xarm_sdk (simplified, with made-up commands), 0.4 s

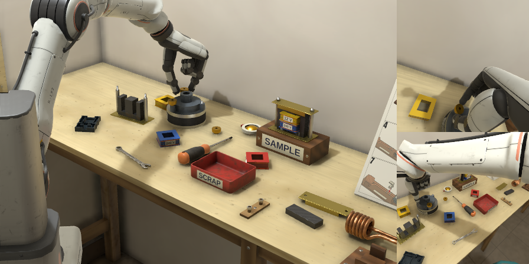R 712 -376 88, 2 1 -100, 40 -91 0, 14, tips 22 42 176, 22 91 178, 10 64 89, -13 60 80, -32 60 72. Base. Camera -1066 -262 799, 90 -8 -43, -8 -100 1
arm.set_servo_cartesian([711.6, -375.6, 88.3, -179.9, -1.4, 23.8])
arm.set_gripper_position(88)
arm.move_thumb(22.0, 41.9, 176.1)
arm.move_index(21.7, 90.9, 178.1)
arm.move_middle(9.7, 63.7, 89.0)
arm.move_ring(-13.1, 60.3, 80.0)
arm.move_little(-32.2, 59.8, 72.3)
base.move(0.0, 0.0, 0.0)

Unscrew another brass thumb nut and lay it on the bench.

arm.set_servo_cartesian([711.7, -376.4, 87.8, -179.6, -0.6, -6.0])
arm.set_gripper_position(110)
arm.move_thumb(21.4, 39.3, 176.1)
arm.move_index(21.4, 95.4, 178.4)
arm.move_middle(8.5, 62.1, 101.5)
arm.move_ring(-14.3, 58.1, 88.4)
arm.move_little(-30.2, 55.8, 79.0)
base.move(0.1, -0.1, 0.0)
